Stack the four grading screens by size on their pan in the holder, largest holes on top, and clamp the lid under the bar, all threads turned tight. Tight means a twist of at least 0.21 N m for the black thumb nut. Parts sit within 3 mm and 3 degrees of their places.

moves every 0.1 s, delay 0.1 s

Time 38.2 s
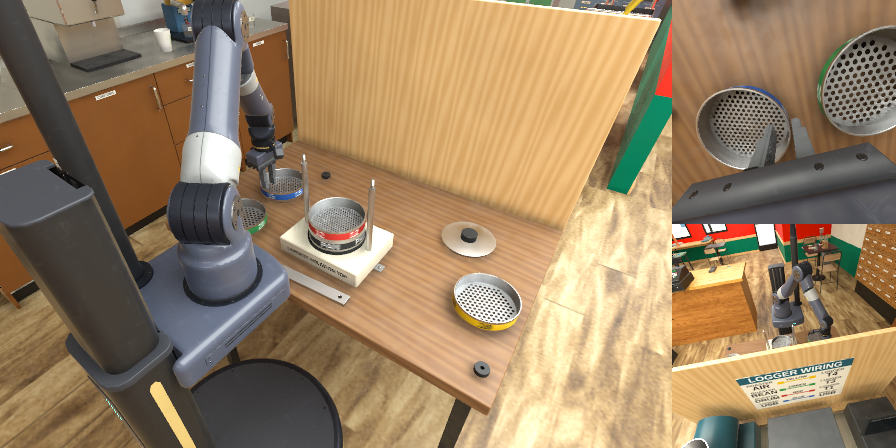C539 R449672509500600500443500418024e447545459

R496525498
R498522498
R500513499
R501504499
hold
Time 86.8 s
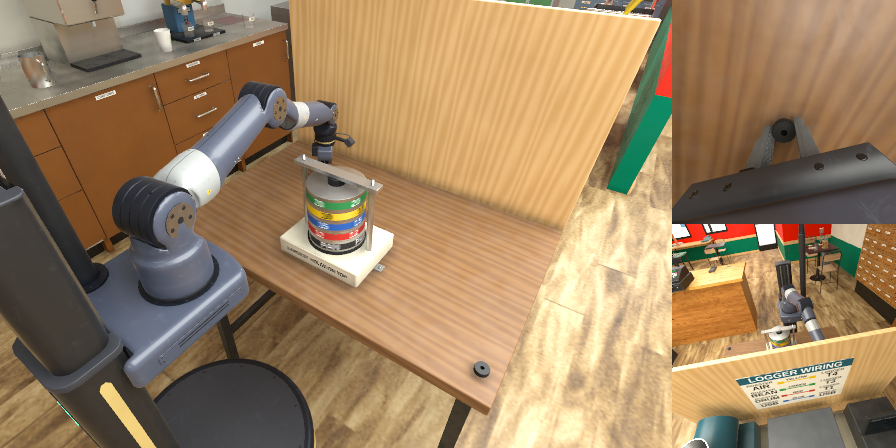C539 R493684542500600500497500400030e460590473

R500491498500499500500
R500476496500498500500
R499460487500496500500
R497450474500493500500
R495445463500491500500
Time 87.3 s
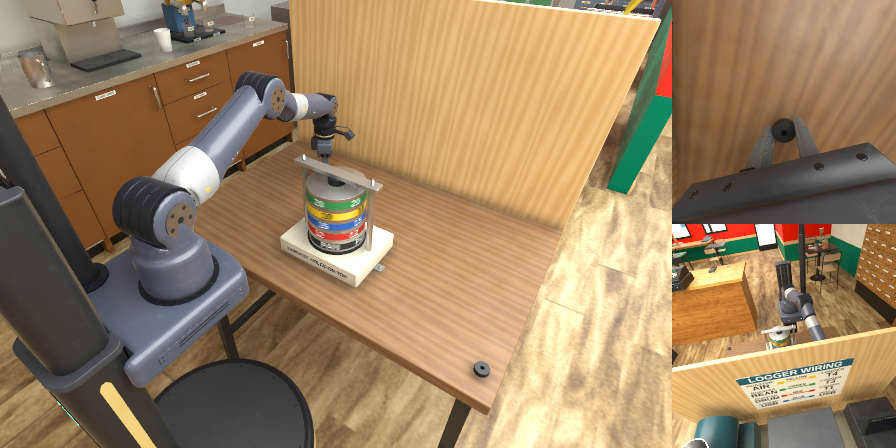C539 R492669537500600501503500400030e458574468

R494447457500489500500
R494449454499488500500
R493450452499487501500
R493451450499486501500
R493453450499486500500
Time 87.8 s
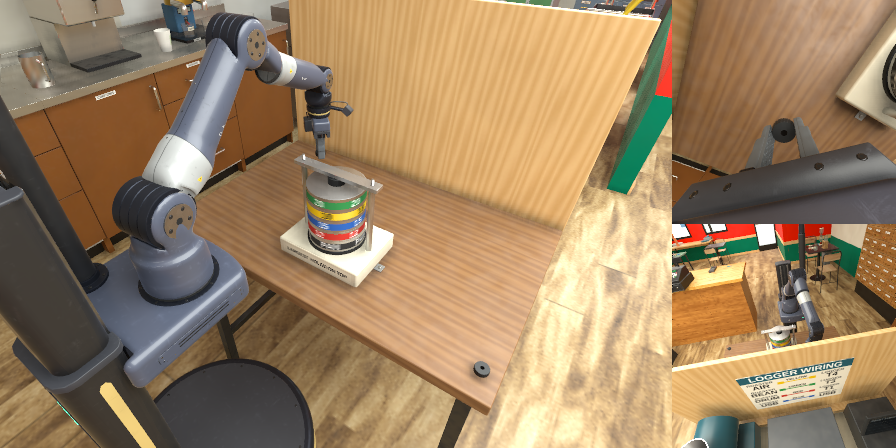C539 R489642513500600501525501403030e452543448

R493454449499486500500
R493456447499486501500
R493458446499487501500
R493459445500488500500
R492464445500489500500
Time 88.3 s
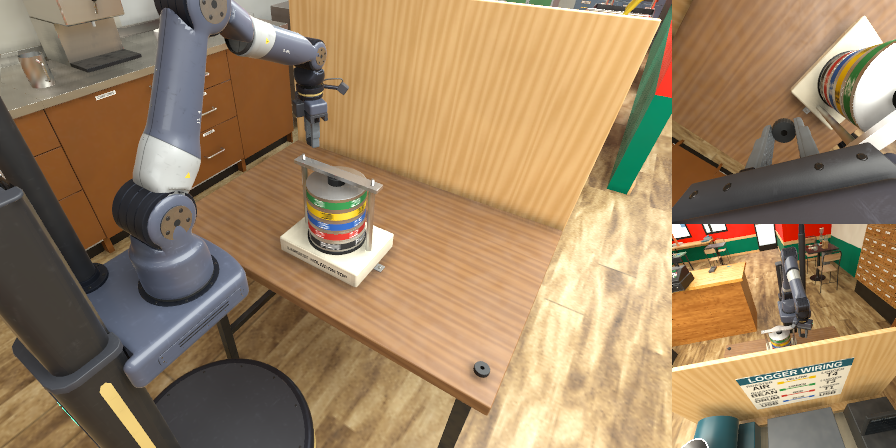C539 R486621488500600501546500411030e441524422

R492472447499490501500
R494486457499493501500
R497503473499496500500
R499510487499498500500
R500506495
